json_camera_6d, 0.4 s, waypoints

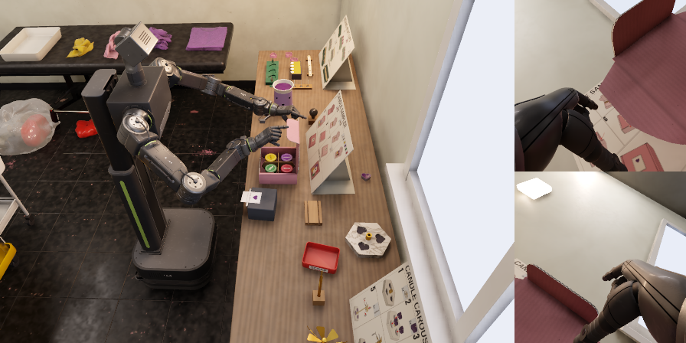R 104 -148 1648, 92 8 38, 33 -70 -63, 60, tips 12 -10 103, 13 89 104, 5 36 62, -9 34 56, -18 33 50. L 194 -233 1873, 74 63 24, -57 39 72, 61, tips 13 11 103, 13 -89 104, 5 -36 62, -8 -33 56, -18 -33 50. Base. Camera 1316, -4 -71 -70
{"right": {"position": [0.104, -0.148, 1.648], "rotation": [-0.218, -0.706, 0.673, 0.328, -0.703, -0.631], "gripper": 0.060, "thumb": [0.012, -0.010, 0.103], "index": [0.013, 0.089, 0.104], "middle": [0.005, 0.036, 0.062], "ring": [-0.009, 0.034, 0.056], "little": [-0.018, 0.033, 0.050]}, "left": {"position": [0.194, -0.233, 1.873], "rotation": [-0.366, 0.667, -0.649, -0.569, 0.391, 0.723], "gripper": 0.061, "thumb": [0.013, 0.011, 0.103], "index": [0.013, -0.089, 0.104], "middle": [0.005, -0.036, 0.062], "ring": [-0.008, -0.033, 0.056], "little": [-0.018, -0.033, 0.050]}, "base": [0.000, 0.000, 0.000]}

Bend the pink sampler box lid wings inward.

{"right": {"position": [0.163, -0.066, 1.594], "rotation": [-0.235, -0.687, 0.687, 0.478, -0.697, -0.534], "gripper": 0.060, "thumb": [0.012, -0.010, 0.104], "index": [0.013, 0.090, 0.103], "middle": [0.005, 0.036, 0.062], "ring": [-0.009, 0.033, 0.056], "little": [-0.018, 0.033, 0.050]}, "left": {"position": [0.193, -0.226, 1.882], "rotation": [-0.358, 0.669, -0.652, -0.563, 0.402, 0.722], "gripper": 0.061, "thumb": [0.012, 0.010, 0.103], "index": [0.013, -0.089, 0.104], "middle": [0.005, -0.036, 0.062], "ring": [-0.008, -0.033, 0.055], "little": [-0.018, -0.033, 0.049]}, "base": [0.000, 0.000, 0.000]}
